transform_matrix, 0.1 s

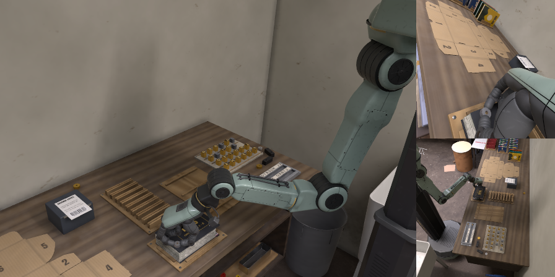R 316 493 50, 0 0 -100, 63 78 0, 5, tips 22 38 128, 24 70 130, 8 54 76, -13 52 68. Base. Camera -426 928 899, 71 -51 -48, -57 -82 3
matrix: -0.779 0.627 -0.002 0.316 0.627 0.779 0.000 0.493 0.001 -0.002 -1.000 0.050; gripper: 0.005; thumb: 0.022 0.038 0.128; index: 0.024 0.070 0.130; middle: 0.008 0.054 0.076; ring: -0.013 0.052 0.068
base: 0.000 0.000 0.000

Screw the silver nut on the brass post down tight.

matrix: -0.582 0.813 0.000 0.316 0.813 0.582 -0.002 0.493 -0.002 -0.001 -1.000 0.049; gripper: 0.000; thumb: 0.024 0.046 0.125; index: 0.026 0.062 0.126; middle: 0.008 0.053 0.077
